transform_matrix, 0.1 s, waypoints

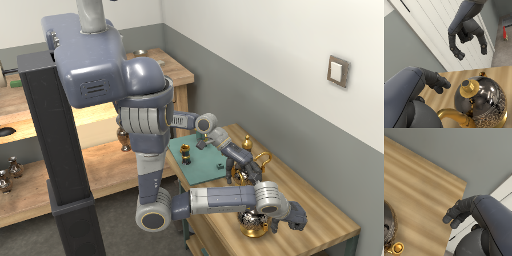R 466 -240 108, -1 21 -98, 100 1 0, 56, tips 15 12 124, 24 82 125, 6 82 125, -10 40 66, -21 39 59. L 431 -44 158, 3 -23 -97, -58 79 -21, 87, tips 15 4 124, 24 -98 126, 6 -97 125, -10 -40 66, -22 -41 58. Base. Camera -113 -956 969, 33 81 -49, 91 -40 -6
right matrix: -0.007 1.000 -0.005 0.466 0.978 0.008 0.208 -0.240 0.208 -0.004 -0.978 0.108; gripper: 0.056; thumb: 0.015 0.012 0.124; index: 0.024 0.082 0.125; middle: 0.006 0.082 0.125; ring: -0.010 0.040 0.066; little: -0.021 0.039 0.059
left matrix: -0.812 -0.583 0.032 0.431 -0.573 0.785 -0.234 -0.044 0.112 -0.208 -0.972 0.158; gripper: 0.087; thumb: 0.015 0.004 0.124; index: 0.024 -0.098 0.126; middle: 0.006 -0.097 0.125; ring: -0.010 -0.040 0.066; little: -0.022 -0.041 0.058
base: 0.000 0.000 0.000

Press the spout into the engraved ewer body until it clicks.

right matrix: -0.006 1.000 -0.003 0.466 0.980 0.006 0.197 -0.194 0.197 -0.002 -0.980 0.106; thumb: 0.015 0.010 0.124
left matrix: -0.813 -0.570 0.115 0.437 -0.568 0.736 -0.368 -0.048 0.125 -0.364 -0.923 0.155; index: 0.024 -0.098 0.125; middle: 0.006 -0.098 0.125; little: -0.021 -0.039 0.060
base: -0.001 0.001 0.000
